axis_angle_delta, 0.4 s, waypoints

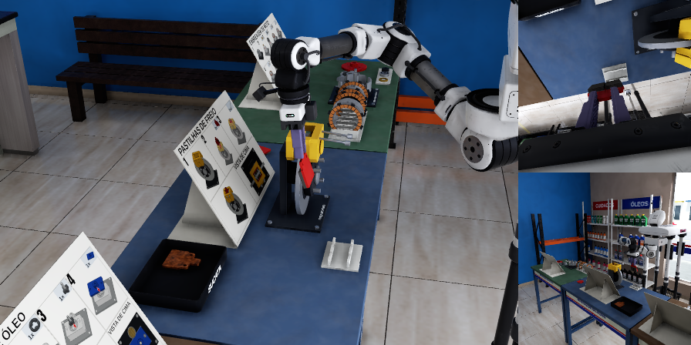R 649 100 301, -11 0 -99, 7 -100 -1, 22. Base. Camera 312 1383 943, 28 -84 -47, -95 -31 -2

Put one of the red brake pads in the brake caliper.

position: 1.7 -13.9 5.7; rotation: 0.07 -1.00 0.02 13.7; gripper: 0.0
base: 0.0 0.0 0.0
